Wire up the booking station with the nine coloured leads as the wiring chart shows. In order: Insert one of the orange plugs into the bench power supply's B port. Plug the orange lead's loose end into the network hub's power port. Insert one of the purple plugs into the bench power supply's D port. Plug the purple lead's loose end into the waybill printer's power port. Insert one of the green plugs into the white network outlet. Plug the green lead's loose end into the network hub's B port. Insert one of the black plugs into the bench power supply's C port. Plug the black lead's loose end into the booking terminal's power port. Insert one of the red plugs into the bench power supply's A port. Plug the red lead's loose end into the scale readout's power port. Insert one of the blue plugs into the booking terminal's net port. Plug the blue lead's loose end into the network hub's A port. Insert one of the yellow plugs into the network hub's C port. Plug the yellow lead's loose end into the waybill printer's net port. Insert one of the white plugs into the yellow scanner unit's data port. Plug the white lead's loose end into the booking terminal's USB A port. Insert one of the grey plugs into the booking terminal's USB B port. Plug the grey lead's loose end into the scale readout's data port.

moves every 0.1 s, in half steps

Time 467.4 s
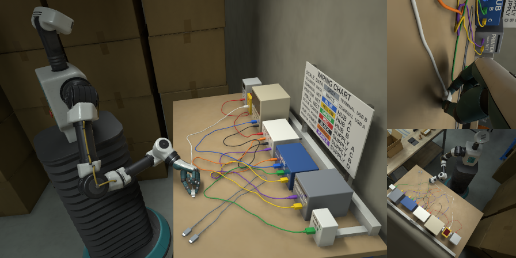C534 R480710447507569428600499509002t514536624i515561626m506544569r490540561l479539555e389676431

hold
Rm500500497r500501497l500501498
R498500501
R498488501m500500497l500501498
R497472502
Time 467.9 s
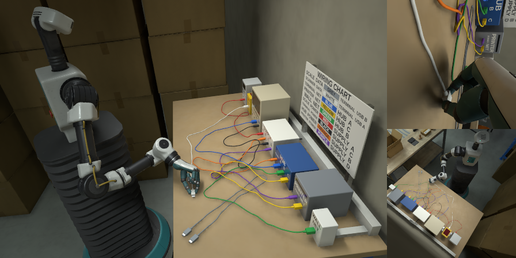C534 R479710447506570429600500509002t514536624i516561626m506544566r490541557l479540552e389676431

R496452518498496501500t504525489i505472487m500500497r499501499l500501499
R491440540500490500500t503517494i503480492m500501498l500501499
R486446575500482500500t502512496i502484494m500501498
R481460602500474500500t502513496r500502499
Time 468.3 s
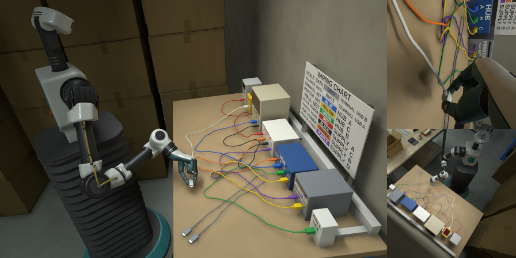C534 R478700454511570429599500515003t515534624i516561626m506545563r490541556l478542551e389679435

R484474618500468500500t502517494i503482493
R492480619498464501500t502516495i503484495
R519484610498458501500t502520493i503481493
R545484599500452500500t503522492i504478492
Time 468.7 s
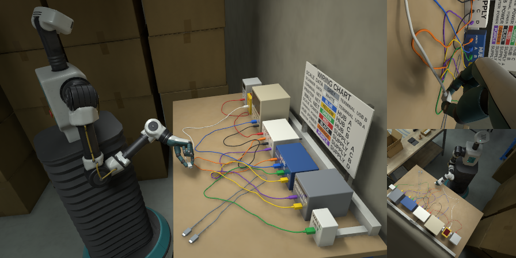C534 R478695478528569434592501539004t515534624i516560626m506545562r490543556l478542551e379690464

R577486574502450499500t503525490i504475489
R596490554502450499500t504527489i505472488
R609490538500452500500t505530487i502470485
R611490534500452500500t507529487
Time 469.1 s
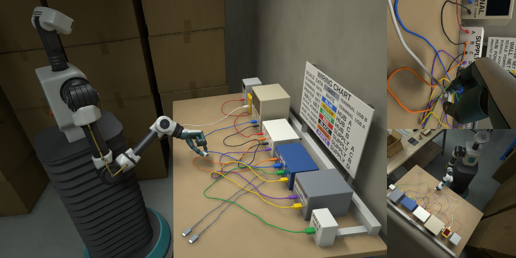C534 R497693490549569447574500568003t512535624i516560626m506545562r490543556l478542551e394689463

R608490542500454500500t508530487i506471486
R599490554503454500500
R587490571503452500500
R577488582500452500500
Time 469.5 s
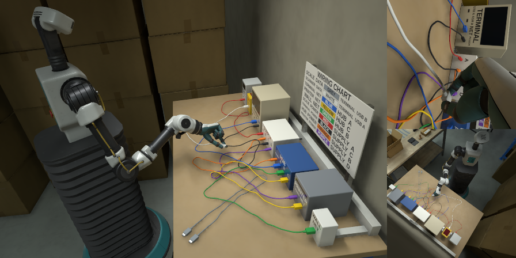C534 R518692502563570465548500588003t515534624i515560626m506545562r490543556l478542551e412684462

R562490594500454500500
R550490601500456500500
R539492607503458500500
R535492608503460500500
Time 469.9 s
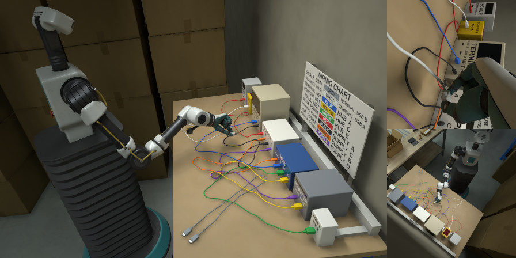C534 R529690523571569486519501598003t516534624i516560626m506545562r490543556l478542551e424680476

R530492602501464502500
R526492591500468500500
R518492570500474500500
R511494550500482500500t503530487
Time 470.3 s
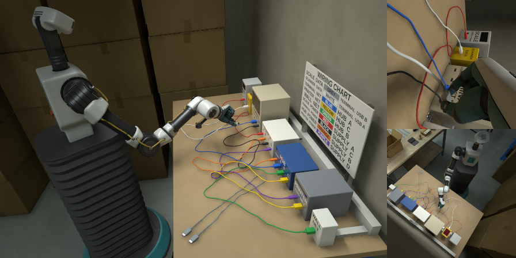C534 R535689542572569502497501600003t516534624i515560626m506545562r490543556l478542551e432674490

R506494526500490500500
Rt502523491i504477491
Rt502515495i503486495
Rt502514495
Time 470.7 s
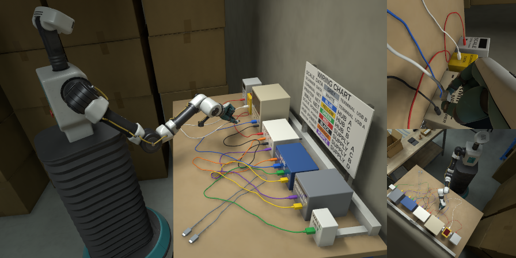C534 R536689546572569505493501600003t515534624i518560626m506545562r490543556l478542551e434672492

hold
hold
hold
R496496498
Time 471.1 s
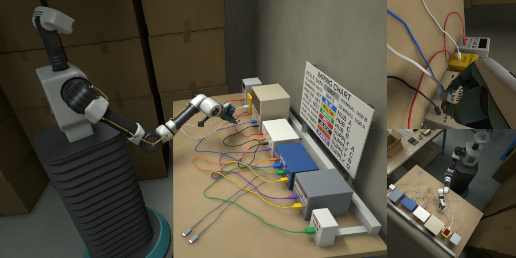C534 R536689546572569505493500600004t515534624i517560626m506545562r490543556l478542551e434672492

hold
R496496498
hold
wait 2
B502501500
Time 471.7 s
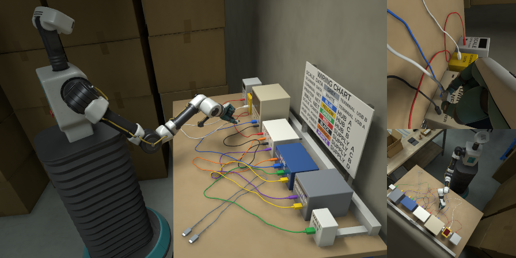C534 R536689545572569505493500600004t515534624i517560626m506545562r490543556l478542551e434672492

B508505500
B517511500
B527517500
B536522500
